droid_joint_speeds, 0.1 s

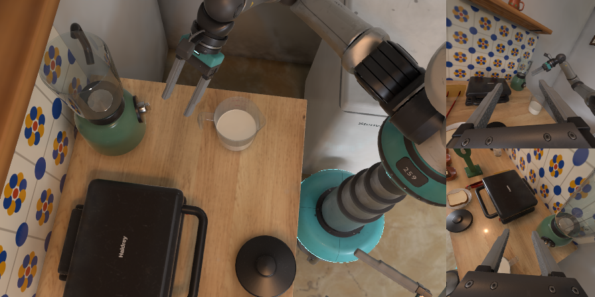R joints 146 101 -112 115 -87 85 4, 371 -400 285, 62 14 -77, 22 -97 1, 49. L joints 39 19 10 130 -87 86 14, 359 52 384, 31 -95 -7, -87 -31 38, 80. Torso joints 305. Camera 517 -57 1072, -19 -25 -95, -79 61 0

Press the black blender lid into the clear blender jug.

[-0.32, -0.20, -0.22, 0.43, 0.00, -0.58, 0.20, 0.36, 0.00, 0.00, 0.00, -0.01, 0.00, 0.00, -0.01, 0.00, 0.000]
